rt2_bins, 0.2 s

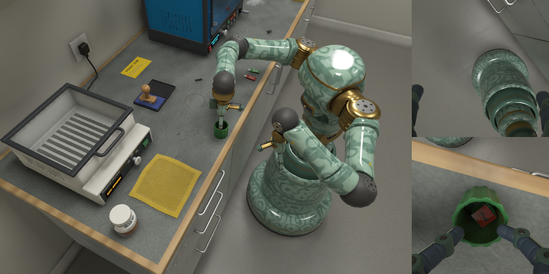R 457 3 913, 0 -1 -100, 44 90 -1, 25, tips 0 -18 96, 0 18 96. L 363 188 917, 0 0 -100, 0 -100 0, 83, tips 0 50 96, 0 -49 97. Camera 699 570 1629, -19 -58 -79, -95 32 -1

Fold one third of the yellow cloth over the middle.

0 128 128 128 128 128 128 175 128 128 128 128 129 128 128 128 128 128 128 128 0 128 128 128 128 128 128
